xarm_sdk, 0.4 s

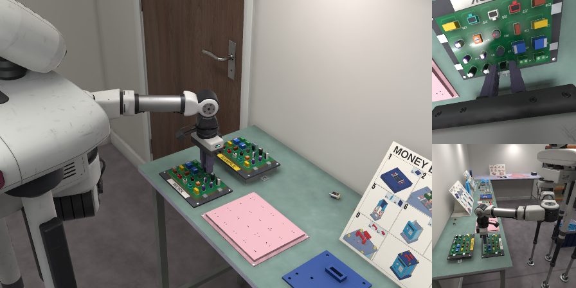R 755 131 45, 0 0 -100, 15 99 0, 19. Base. Camera -142 -839 953, 59 61 -53, 72 -69 1
arm.set_servo_cartesian([754.8, 131.0, 45.0, 179.9, -0.2, 171.3])
arm.set_gripper_position(149)
base.move(0.0, 0.0, 0.0)

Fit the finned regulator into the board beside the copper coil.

arm.set_servo_cartesian([754.9, 131.0, 34.2, 179.9, -0.1, 171.3])
arm.set_gripper_position(0)
base.move(-0.1, -0.1, 0.0)
